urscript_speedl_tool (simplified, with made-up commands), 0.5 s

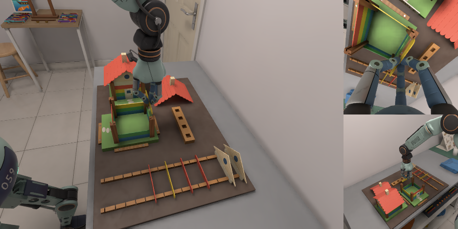R -43 372 445, 0 100 -1, 96 1 28, 0, tips 0 -9 146, 5 3 146, -5 3 145. Base. Camera 1320, 6 70 71, 100 -8 0

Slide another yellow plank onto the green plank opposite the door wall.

speedl(in_tool([0.006, 0.001, 0.014, 0.00, 0.00, 0.00]), a=5)
rq_move(205)
set_thumb([0.000, 0.000, 0.000])
set_index([0.000, 0.000, 0.000])
set_middle([0.000, 0.000, 0.000])
set_base([0.000, 0.000, 0.000])
